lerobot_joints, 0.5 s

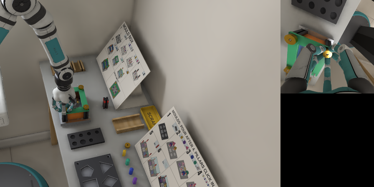R joints -9 29 135 0 16 -138, 412 55 108, 0 0 -100, -83 55 0, 24, tips 0 -20 147, 19 -7 147, 13 16 147, -10 16 148, -18 -6 148. Torso joints 780. Base. Camera 204 -952 1335, 36 60 -72, 92 -36 15
{"j1.pos": -8.8, "j2.pos": 28.8, "j3.pos": 135.0, "j4.pos": 0.0, "j5.pos": 16.1, "j6.pos": -137.6, "grip.pos": 15, "thumb_x.pos": 0.0, "thumb_y.pos": -20.5, "thumb_z.pos": 147.1, "index_x.pos": 19.3, "index_y.pos": -6.6, "index_z.pos": 147.4, "middle_x.pos": 12.9, "middle_y.pos": 16.4, "middle_z.pos": 147.3, "ring_x.pos": -10.5, "ring_y.pos": 15.7, "ring_z.pos": 147.6, "little_x.pos": -18.5, "little_y.pos": -5.7, "little_z.pos": 147.8, "t1.pos": 780.0, "forward.pos": 0.0, "left.pos": 0.0, "turn_left.pos": 0.0}

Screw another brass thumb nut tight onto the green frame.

{"j1.pos": -8.8, "j2.pos": 29.0, "j3.pos": 134.8, "j4.pos": -0.1, "j5.pos": 16.3, "j6.pos": -76.9, "grip.pos": 4, "thumb_x.pos": 0.0, "thumb_y.pos": -9.5, "thumb_z.pos": 141.1, "index_x.pos": 4.3, "index_y.pos": -0.6, "index_z.pos": 138.4, "middle_x.pos": 1.9, "middle_y.pos": 2.2, "middle_z.pos": 139.2, "ring_x.pos": -1.5, "ring_y.pos": 1.7, "ring_z.pos": 138.6, "little_x.pos": -5.5, "little_y.pos": -1.7, "little_z.pos": 138.8, "t1.pos": 780.0, "forward.pos": 0.1, "left.pos": 0.0, "turn_left.pos": 0.0}
